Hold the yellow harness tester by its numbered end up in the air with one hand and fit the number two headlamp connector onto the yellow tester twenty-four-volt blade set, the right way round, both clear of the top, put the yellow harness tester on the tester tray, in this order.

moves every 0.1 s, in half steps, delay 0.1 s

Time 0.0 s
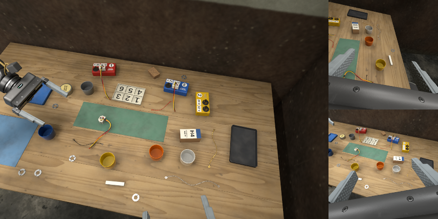C559 R509618260492552585595479522110e537582143 L417652335583544466464496407110e310640325

hold
B504500502
B514500509
B529500518
B543501526
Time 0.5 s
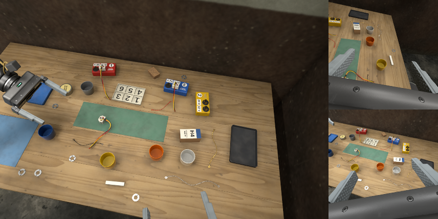C559 R509618264490551585595478524110e538582146 L416651338584544468466496406110e310640327

L502508513 B553502532
R503504515 B560502537
B564502538
B564502537
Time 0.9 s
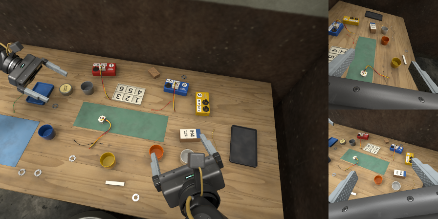C559 R512618297482552584592479533110e550582177 L412652361586544476475496403110e307640337

B560502537
B553502532
R498500498 B541501525
L499496496 B528501515
